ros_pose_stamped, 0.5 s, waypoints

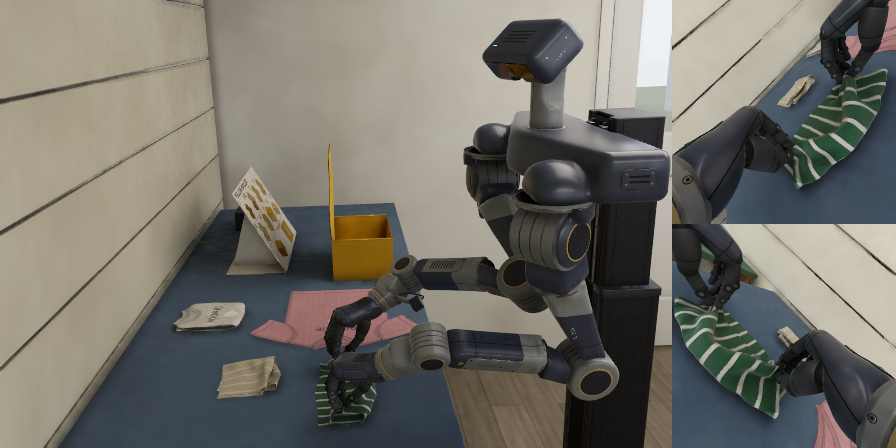R 434 -73 42, 34 15 -93, 85 38 37, 0, tips 16 43 123, 21 57 125, 4 56 125, -12 51 122, -28 53 109. L 430 101 40, 33 -15 -93, -84 40 -36, 0, tips 15 -39 124, 21 -52 126, 4 -52 126, -12 -47 122, -28 -49 109. Base. Camera 403 1216 728, 2 -96 -29, -100 -1 -4
right_pose: {position: {x: 0.4342, y: -0.0727, z: 0.0416}, orientation: {x: 0.532, y: 0.825, z: 0.158, w: 0.103}}
right_gripper: {position: 0.0000}
right_thumb: {thumb_x: 0.0158, thumb_y: 0.0429, thumb_z: 0.1227}
right_index: {index_x: 0.0212, index_y: 0.0571, index_z: 0.1255}
right_middle: {middle_x: 0.0043, middle_y: 0.0560, middle_z: 0.1247}
right_ring: {ring_x: -0.0121, ring_y: 0.0514, ring_z: 0.1219}
right_little: {little_x: -0.0279, little_y: 0.0532, little_z: 0.1093}
left_pose: {position: {x: 0.4301, y: 0.1007, z: 0.0400}, orientation: {x: -0.526, y: 0.830, z: -0.154, w: 0.098}}
left_gripper: {position: 0.0000}
left_thumb: {thumb_x: 0.0145, thumb_y: -0.0388, thumb_z: 0.1243}
left_index: {index_x: 0.0208, index_y: -0.0519, index_z: 0.1258}
left_middle: {middle_x: 0.0038, middle_y: -0.0518, middle_z: 0.1258}
left_ring: {ring_x: -0.0124, ring_y: -0.0471, ring_z: 0.1220}
left_little: {little_x: -0.0276, little_y: -0.0488, little_z: 0.1093}
base: {forward: 0.0000, left: 0.0000, turn_left: 0.000}

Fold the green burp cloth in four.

right_pose: {position: {x: 0.4395, y: -0.0733, z: 0.0263}, orientation: {x: 0.529, y: 0.813, z: 0.203, w: 0.132}}
right_thumb: {thumb_x: 0.0159, thumb_y: 0.0501, thumb_z: 0.1201}
right_index: {index_x: 0.0206, index_y: 0.0490, index_z: 0.1225}
right_middle: {middle_x: 0.0044, middle_y: 0.0538, middle_z: 0.1238}
right_little: {little_x: -0.0278, little_y: 0.0536, little_z: 0.1093}
left_pose: {position: {x: 0.4343, y: 0.1005, z: 0.0255}, orientation: {x: -0.525, y: 0.817, z: -0.201, w: 0.129}}
left_thumb: {thumb_x: 0.0168, thumb_y: -0.0524, thumb_z: 0.1196}
left_index: {index_x: 0.0202, index_y: -0.0438, index_z: 0.1226}
left_middle: {middle_x: 0.0046, middle_y: -0.0479, middle_z: 0.1237}
left_little: {little_x: -0.0277, little_y: -0.0491, little_z: 0.1093}
base: {forward: 0.0000, left: -0.0001, turn_left: 0.000}
